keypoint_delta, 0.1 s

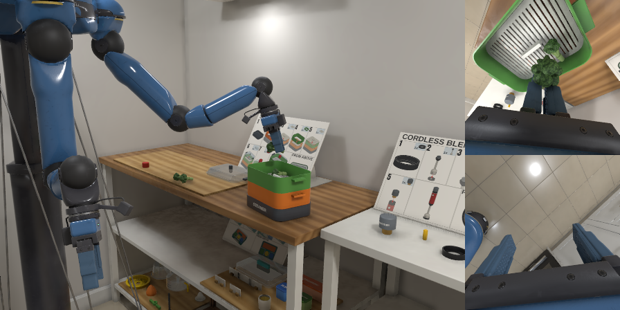R -289 446 794, 17 94 -30, 21 -33 -92, 94. L 167 312 1456, 29 95 -10, 32 1 95, 10. Base. Camera 530, 0 22 97, 100 0 0

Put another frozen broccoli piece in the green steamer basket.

R500500500 L532490467499498480502498501 B500500500
